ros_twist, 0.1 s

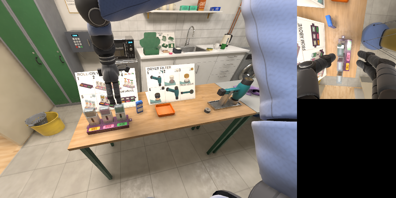R 572 91 243, 1 1 -100, -100 -7 -1, 62, tips 0 -43 177, 15 41 178, -15 41 178. Base. Head -8 39. Camera 140 -15 559, 77 -11 -63, -15 -99 0

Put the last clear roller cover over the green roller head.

twist: {linear: {x: -0.134, y: -0.087, z: 0.113}, angular: {x: 0.00, y: 0.00, z: 0.00}}
gripper: {position: 0.064}
thumb: {thumb_x: 0.000, thumb_y: 0.000, thumb_z: 0.000}
index: {index_x: 0.000, index_y: 0.000, index_z: 0.000}
middle: {middle_x: 0.000, middle_y: 0.000, middle_z: 0.000}
cmd_vel: {linear: {x: 0.000, y: 0.000}, angular: {z: 0.00}}
head: {pan: 0.00, tilt: 0.00}
